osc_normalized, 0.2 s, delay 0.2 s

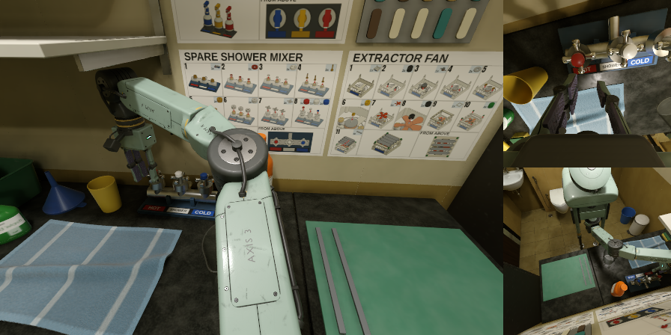R 702 407 143, 0 0 -100, -11 -99 0, 34. Base. Head 10 32. Camera 244 16 492, 83 15 -53, 18 -98 0

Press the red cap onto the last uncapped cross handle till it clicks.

[-0.061, -0.279, 0.012, 0.000, 0.000, 0.000, 0.00, 0.000, 0.000, 0.000, 0.000, 0.000]
